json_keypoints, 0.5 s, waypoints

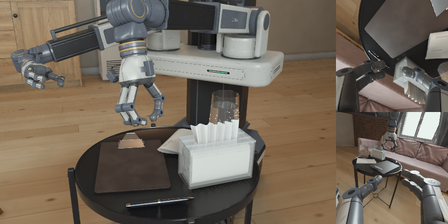R 603 -245 647, 36 93 -12, 91 -32 25, 41, tips 0 -30 146, 12 28 147, -12 28 147. L 725 173 641, 16 28 -95, -98 12 -13, 31, tips 0 28 129, 12 -21 131, -12 -21 131. Camera 1292 540 925, -82 -45 -36, -48 88 0
{"right": {"points": [560.1, -356.8, 661.2, 575.1, -235.8, 639.7, 630.4, -255.1, 655.0], "thumb": [0.0, -29.6, 145.8], "index": [11.5, 27.8, 146.8], "middle": [-11.5, 28.3, 146.7]}, "left": {"points": [704.9, 138.9, 754.6, 699.4, 175.8, 637.7, 749.8, 169.6, 644.6], "thumb": [0.0, 27.8, 129.2], "index": [11.5, -20.5, 130.9], "middle": [-11.5, -20.5, 130.9]}}

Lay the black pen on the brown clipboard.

{"right": {"points": [560.0, -356.8, 661.2, 575.0, -235.9, 639.8, 630.3, -255.2, 655.0], "thumb": [0.0, -29.7, 145.7], "index": [11.5, 28.0, 146.8], "middle": [-11.5, 28.4, 146.6]}, "left": {"points": [741.4, 185.9, 734.6, 750.9, 193.3, 613.5, 788.4, 205.9, 624.1], "thumb": [0.0, 22.7, 128.8], "index": [11.5, -18.3, 129.6], "middle": [-11.5, -18.3, 129.7]}}
